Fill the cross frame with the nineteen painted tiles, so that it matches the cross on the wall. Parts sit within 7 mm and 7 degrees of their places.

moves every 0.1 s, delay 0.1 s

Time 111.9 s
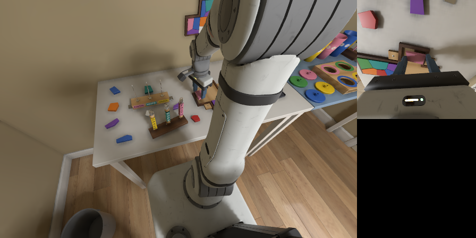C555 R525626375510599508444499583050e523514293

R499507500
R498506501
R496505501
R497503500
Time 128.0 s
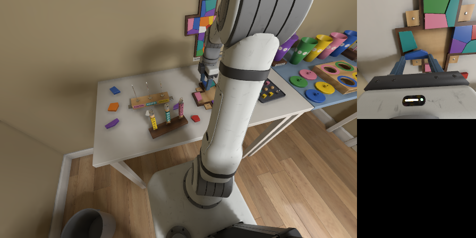C555 R533625390500600501528501404060e527518310

hold
R500502500
R500503500
R501504500
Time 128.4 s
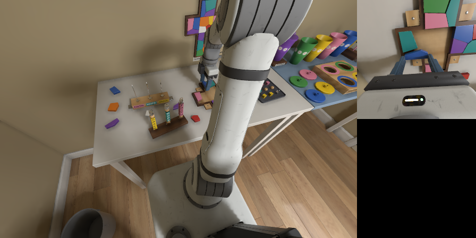C555 R533626390500600501528501404060e527518310

R501504500
R500505500
R499506500
R499505501
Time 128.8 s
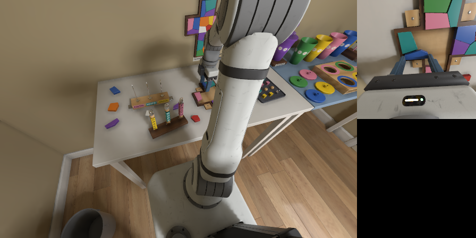C555 R533628390500600501528501404060e527519311

R498505503
R497503504
R497501504
hold
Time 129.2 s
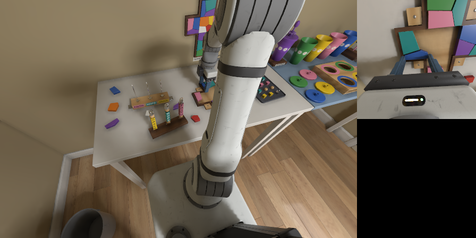C555 R532629391500600501528501404060e527519313

hold
hold
R499499500500500500510
R499499500500500500507
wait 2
